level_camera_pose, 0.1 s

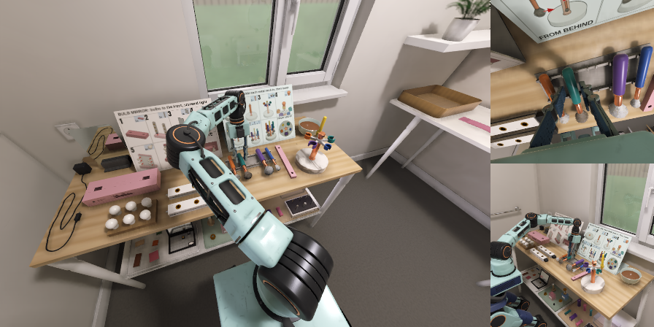R -22 577 588, 7 97 -22, 95 0 32, 35. Base. Head -18 47. Camera 623, 0 73 69, 100 0 0
R494644397507597478595500532035 B500500500 E500500

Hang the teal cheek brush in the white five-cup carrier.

R495647397507597478595500532035 E501500
